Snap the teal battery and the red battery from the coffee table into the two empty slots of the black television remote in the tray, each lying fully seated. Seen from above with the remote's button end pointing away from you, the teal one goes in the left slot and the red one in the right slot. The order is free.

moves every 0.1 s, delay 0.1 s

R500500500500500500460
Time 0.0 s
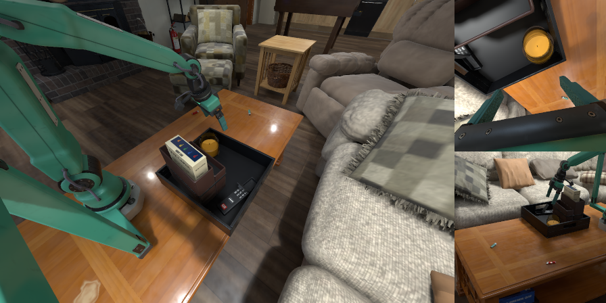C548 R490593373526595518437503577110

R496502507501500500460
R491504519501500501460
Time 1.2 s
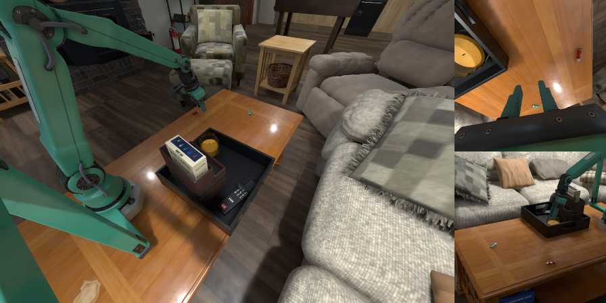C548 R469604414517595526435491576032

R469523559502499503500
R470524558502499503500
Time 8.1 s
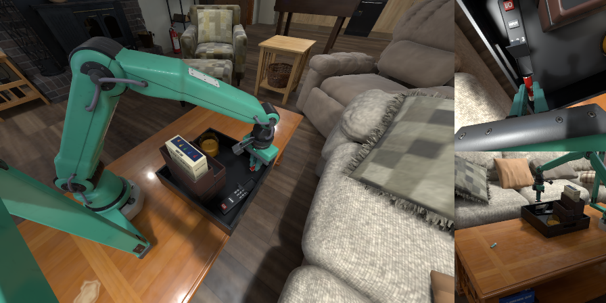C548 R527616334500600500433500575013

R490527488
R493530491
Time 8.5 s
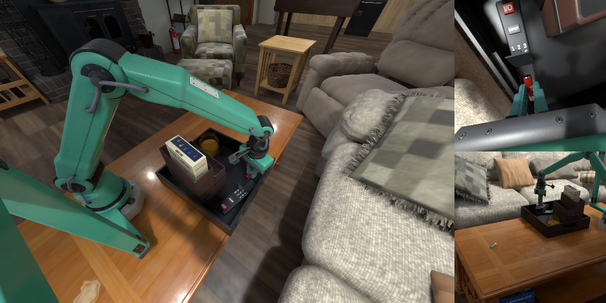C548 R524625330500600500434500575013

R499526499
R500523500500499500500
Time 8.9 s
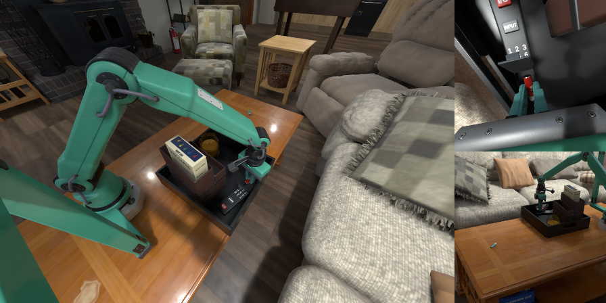C548 R524634330500600500434500575013

R500511500
R500508500
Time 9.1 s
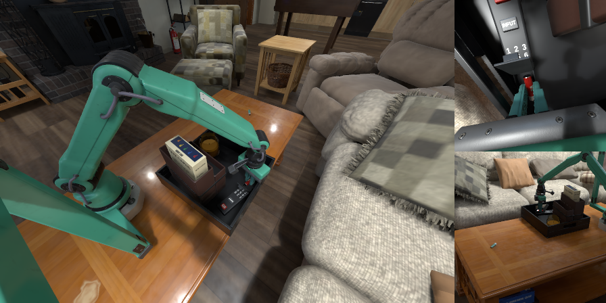C548 R524636330500600500433500575013

R500505501
R499503501
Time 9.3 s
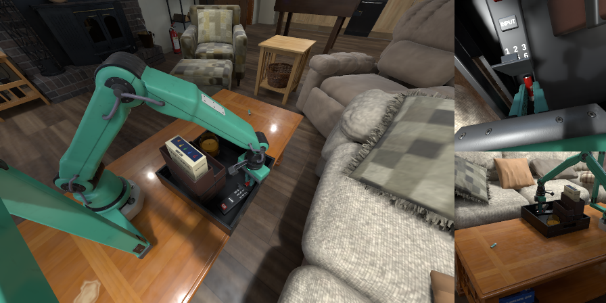C548 R524638330500600500433500575013

R497502503
R495501504500499500500
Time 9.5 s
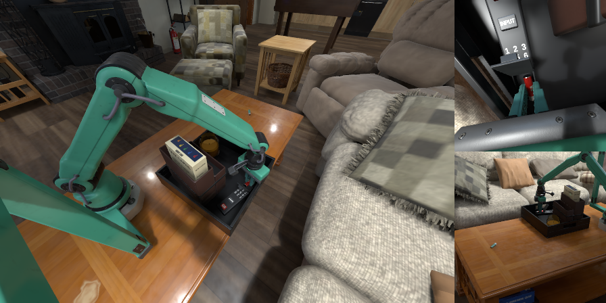C548 R524638330500600500433500575013

R495501505
R496501504500499500510
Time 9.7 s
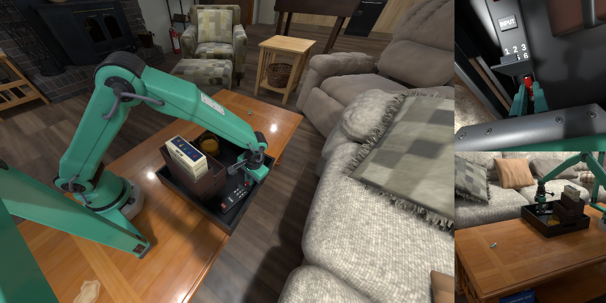C548 R523638331500600500433500574013

R498501503500499500505
hold
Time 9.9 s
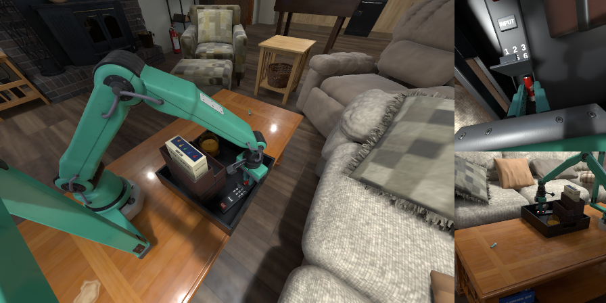C548 R523638331500600500433500574023

hold
R500500500
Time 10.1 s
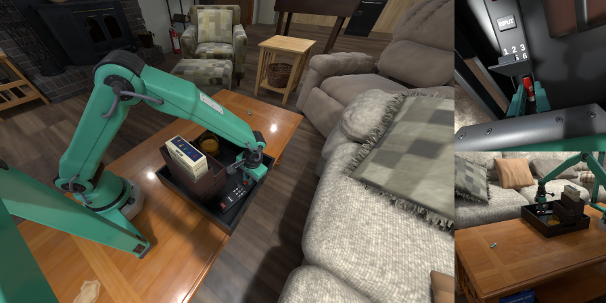C548 R523638332500600500432500573018

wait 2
R500492500
R500486500500501500500
R501486499
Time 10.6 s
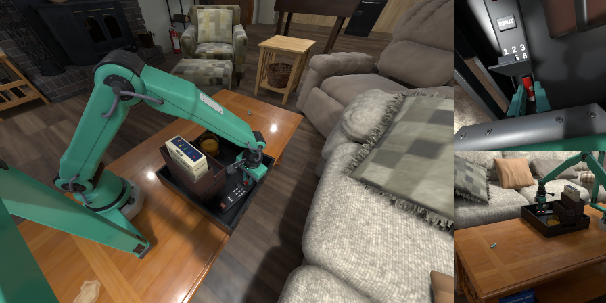C548 R522638332500600500432500574018

R502492498
R502497498500501500500
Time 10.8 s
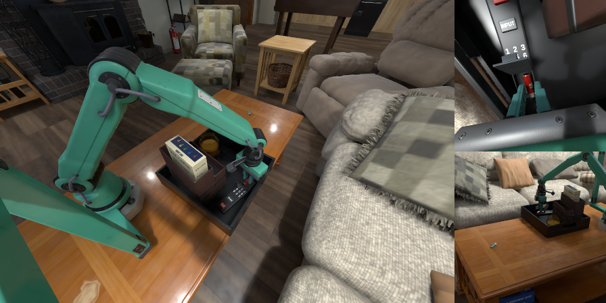C548 R523635332500600500433500574018

hold
hold
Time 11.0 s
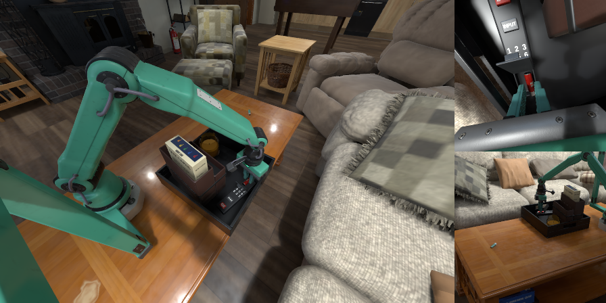C548 R523634331500600500433500574018

R500500499500500500482
hold
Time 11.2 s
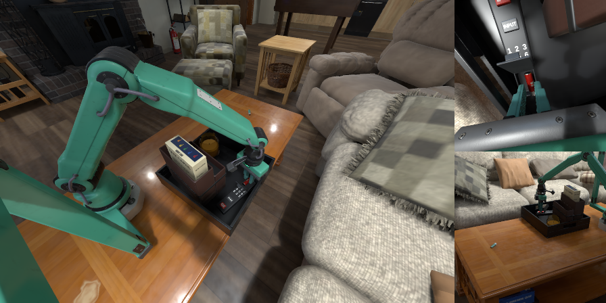C548 R523634331500600500433500575018

hold
hold
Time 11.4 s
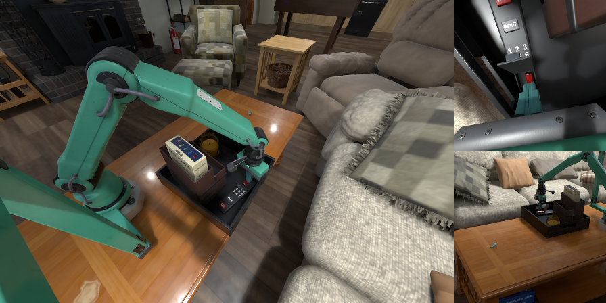C548 R523634331500600500433500574000

hold
R500504500
R499509500
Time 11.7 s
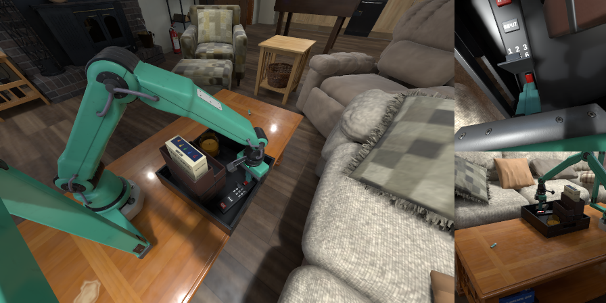C548 R523634331500600500433500574000

R499513500
R499514500
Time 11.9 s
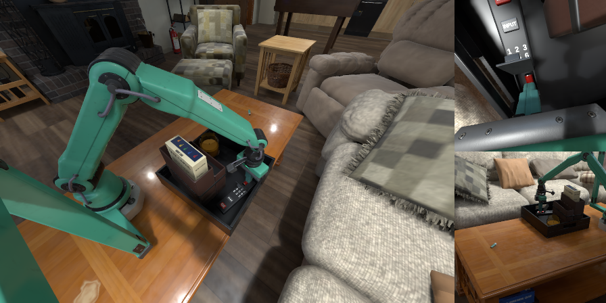C548 R523636331500600500433500574000

R498516500
R498517500
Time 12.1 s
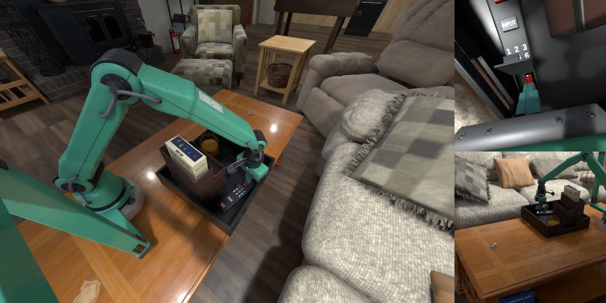C548 R523637331501600500433500574000

R498515500
R498512500
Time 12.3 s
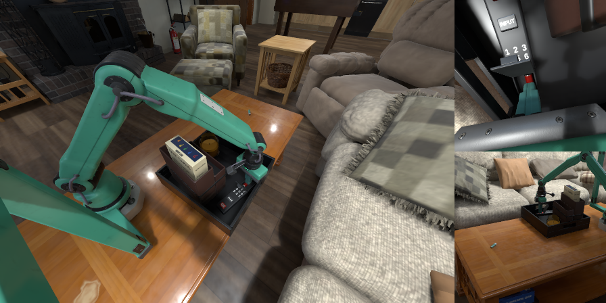C548 R523639331501600500433500574000

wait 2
R499502500
R501493500
R501480500
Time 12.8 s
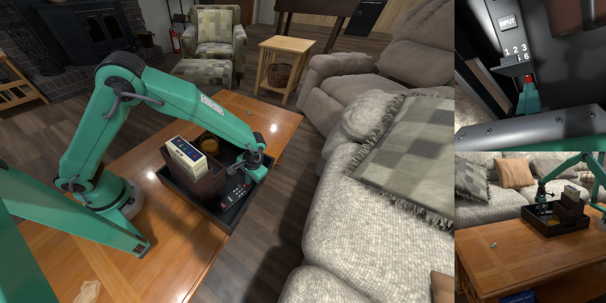C548 R522638331501600500434500575000

R502467501
R502454506500500498500
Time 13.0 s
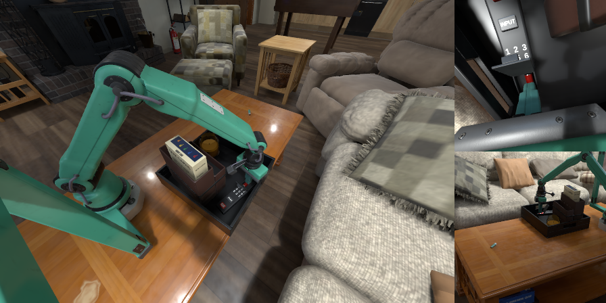C548 R523637331500600500433500574000

R502448514501500496500
R504452529502499490500
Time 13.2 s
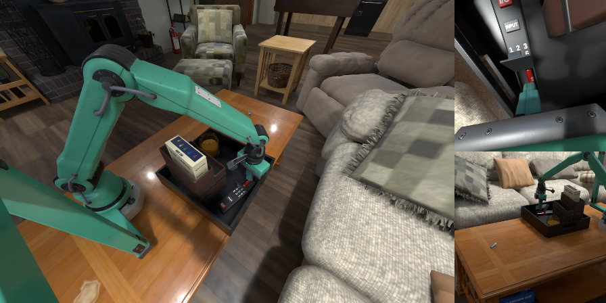C548 R523630331501600500433500574000

R505461543504499484540
R506472554506498480540
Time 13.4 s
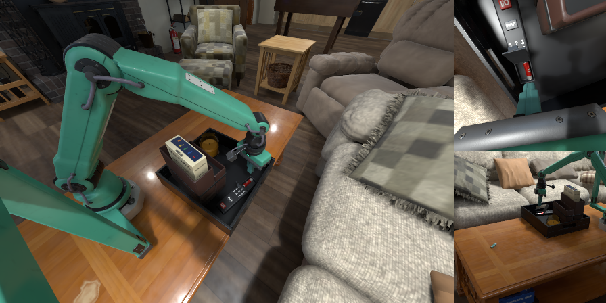C548 R524621335505600501433503574000

R507480559508497479540
R507485561509496479540
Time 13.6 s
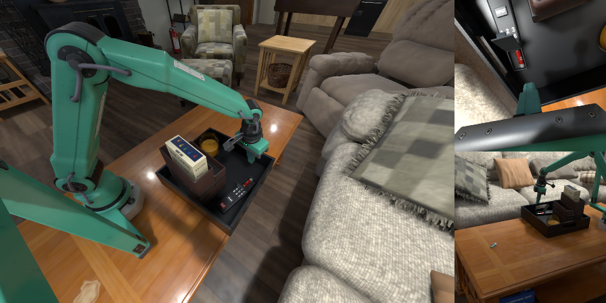C548 R525615344516599504433508574000

R507488562510496479526
R506490563511495480500
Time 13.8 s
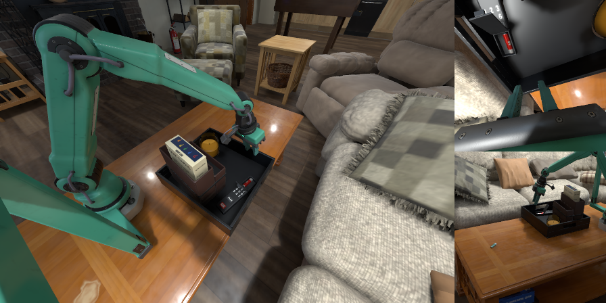C548 R526613354528595510433512573040

R506492564512495480500
R505495565513495481500
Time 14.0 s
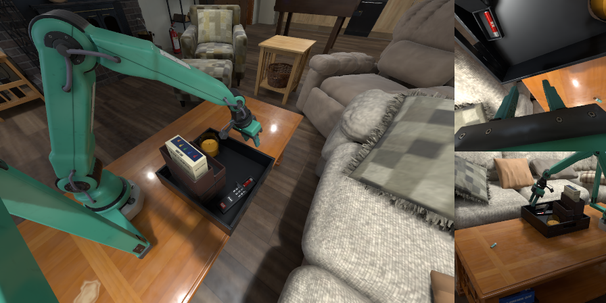C548 R527611364539591517432516572047

R505496566514495482500
R503499568513494486500
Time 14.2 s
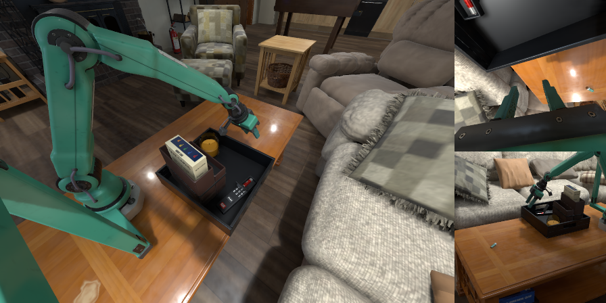C548 R528610375548584525432518571047

R503500570511494490500
R502504571508493495500
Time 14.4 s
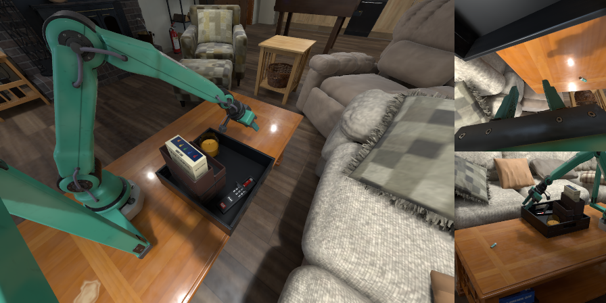C548 R529609386555577533432519571047

R501506571505493498500
R500510571504493500500
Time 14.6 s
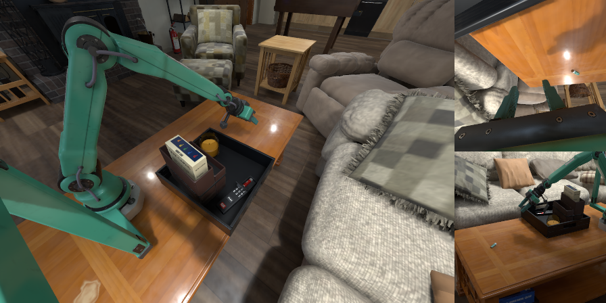C548 R530610398557573539430518569047

R500512570503494501500
R500516569502494502500
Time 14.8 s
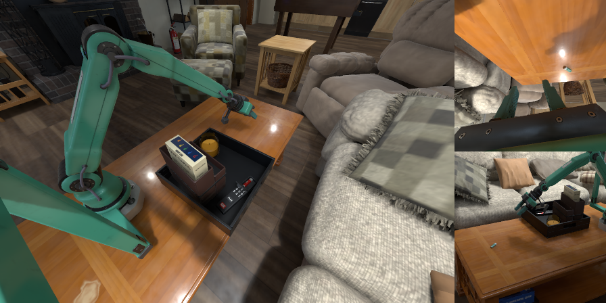C548 R530611410555572543427517566047

R501518568502494502500
R500522567502495502500
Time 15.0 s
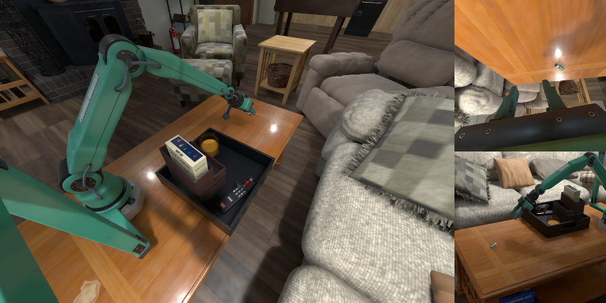C548 R530613422553571546425515564047

R500525565502495501500
R500530560501496502500
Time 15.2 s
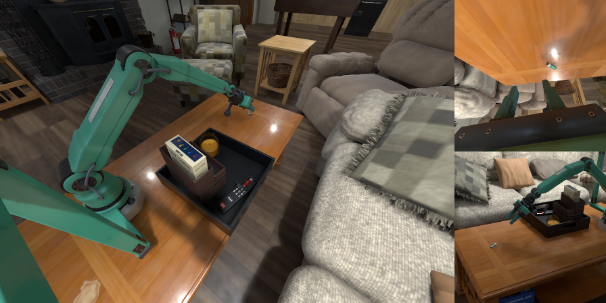C548 R530617433551572548422514562047

R500533552501496502500
R500532540
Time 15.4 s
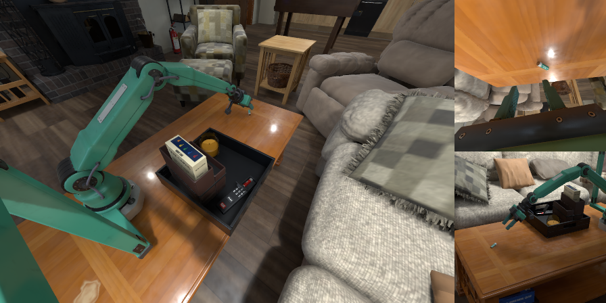C548 R530622444549572550421512560047

R500527529
R501517516
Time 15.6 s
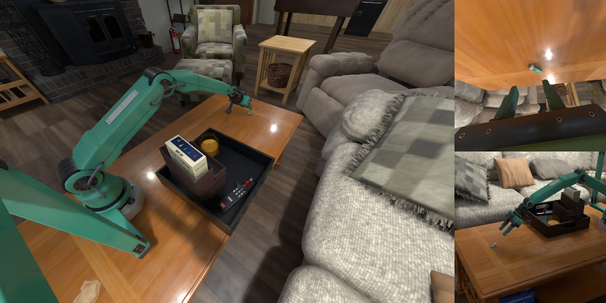C548 R530627452547572551419511558047

R500509508
R499503502500500500500
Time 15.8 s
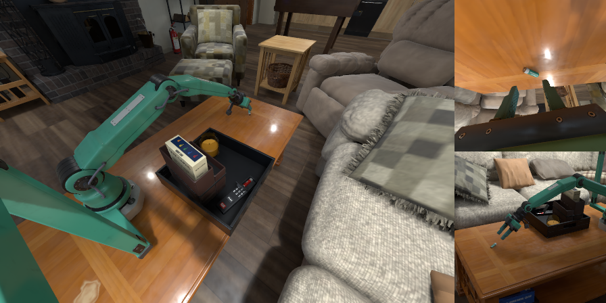C548 R530631455546572551419511558047

hold
hold
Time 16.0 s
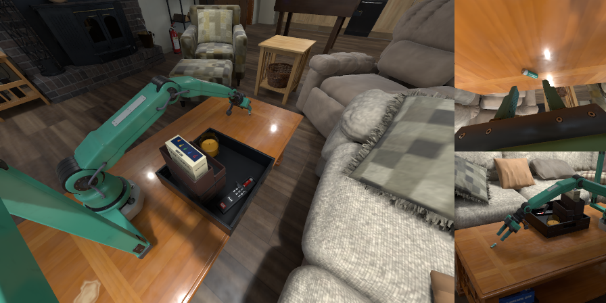C548 R530632456546572552419510558047

R500499500
R503504503501501500503
R508513508503502499500
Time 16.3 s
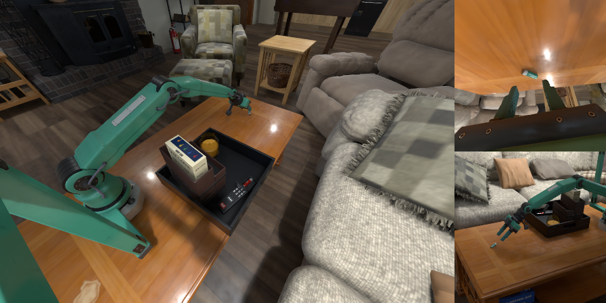C548 R530632456546572552419510558047

R512521512505502499500
R514523515506502498500
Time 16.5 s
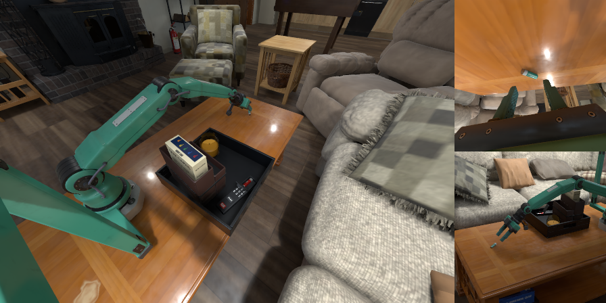C548 R531633457547571552420510559050

R514520515505502498500
R512517513
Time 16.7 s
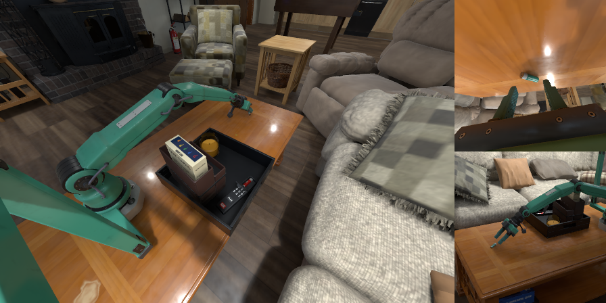C548 R533637460548569554421509560050

R510513511502501499500
R507509508
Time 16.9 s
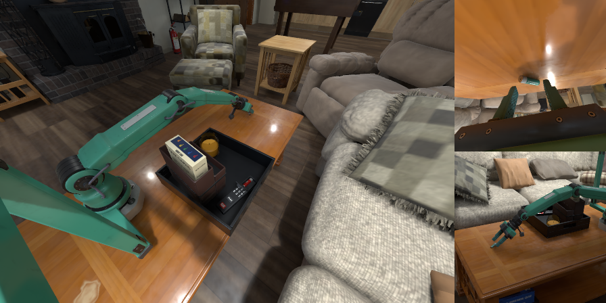C548 R535640462549568555421508561050

R505506505
hold
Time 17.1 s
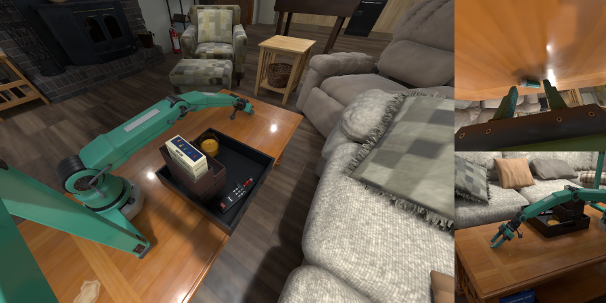C548 R537642464550567555421508561050

hold
hold
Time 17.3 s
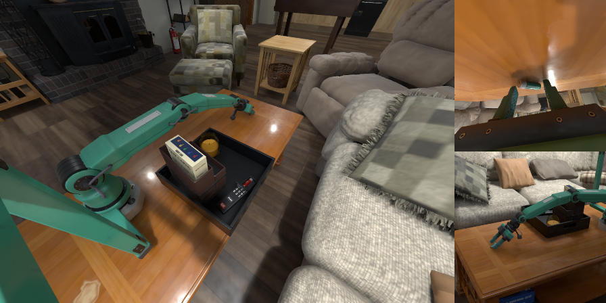C548 R537643464550567555421508561050

R500500500500500500460
R500500500500500500460
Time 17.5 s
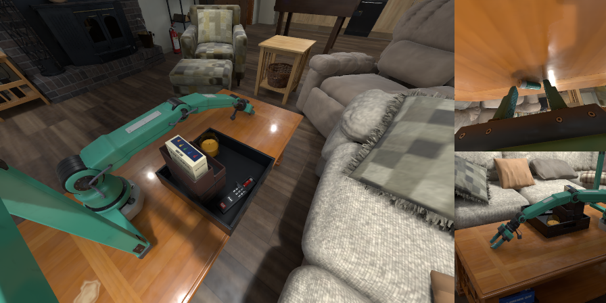C548 R537643464550567555421508561050

R500500500500500500460
R500501500500500500477
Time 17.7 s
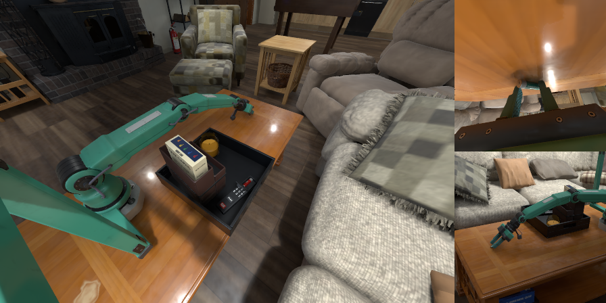C548 R537643464550567555421508561023

hold
hold
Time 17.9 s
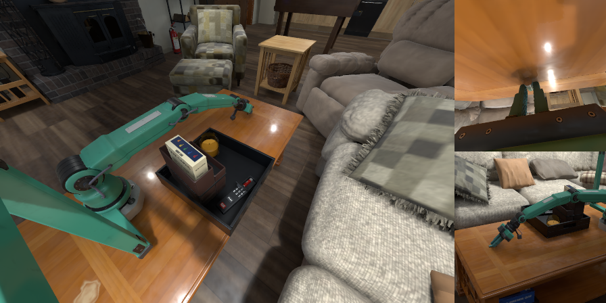C548 R537643464550567555421508561013

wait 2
R494496493
R486491485
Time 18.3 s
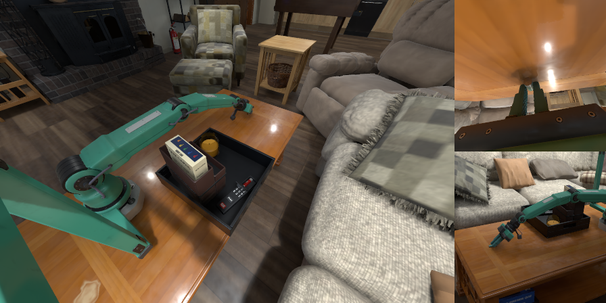C548 R537643464550567555421508561013

R479488477
R474490472
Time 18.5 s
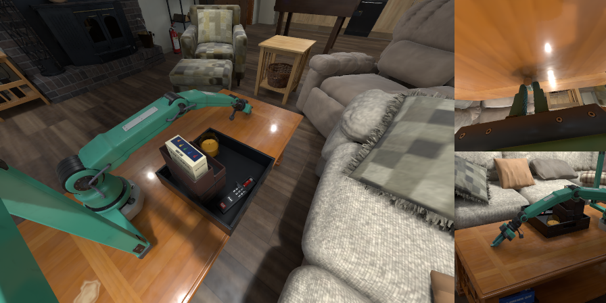C548 R535641461550567556421508561013

R471494469
R470497467
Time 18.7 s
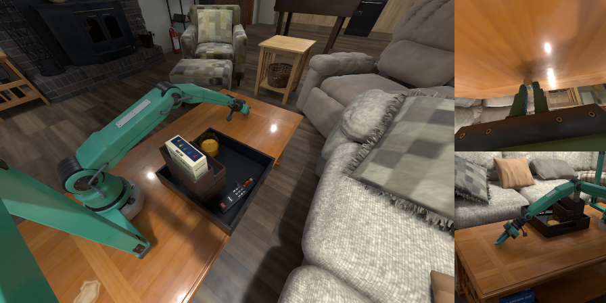C548 R530640456550566556421508561013

R471499468
R473501470
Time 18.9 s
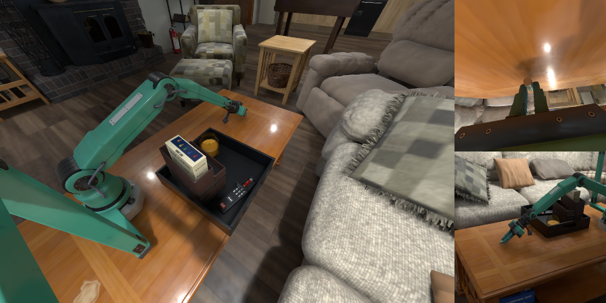C548 R525639451550566556421508561013

R476503473
R479504477
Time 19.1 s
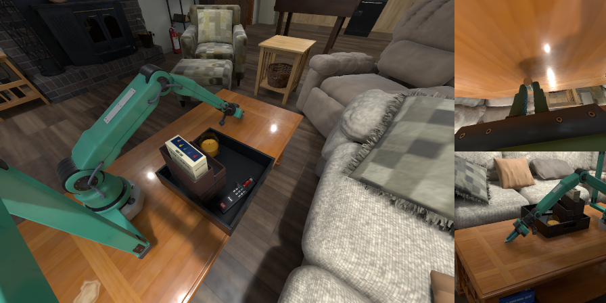C548 R521639446550567556421508561013

R482506481
R486507485
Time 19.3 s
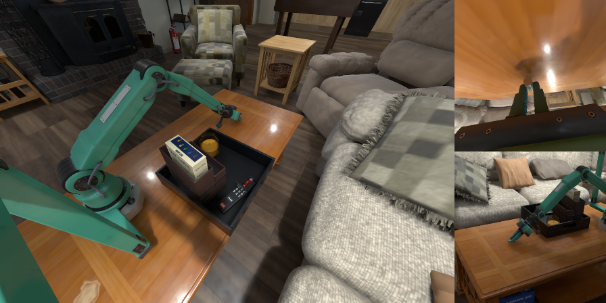C548 R517640442550567556421508561013

R490508490
R495507495
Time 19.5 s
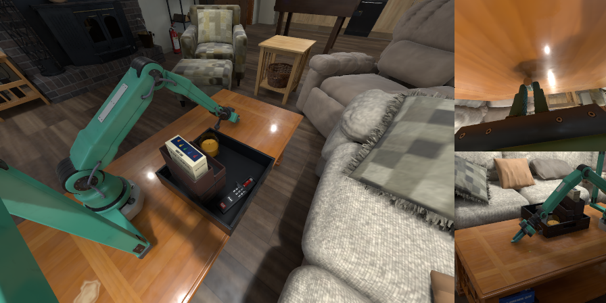C548 R515641439550567556421508561013

R498506498500500500512
hold
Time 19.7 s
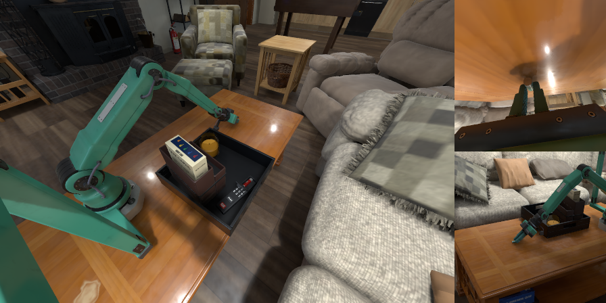C548 R514642438550567556421508561013

R500502500
hold
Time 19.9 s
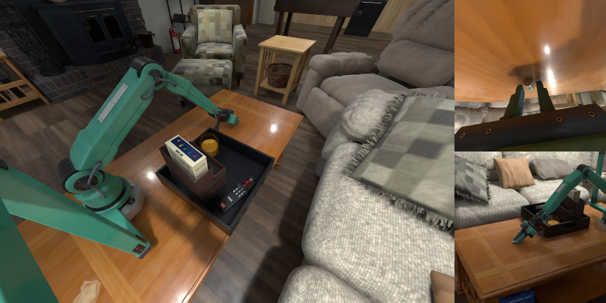C548 R514643438550567556421508561025

hold
hold
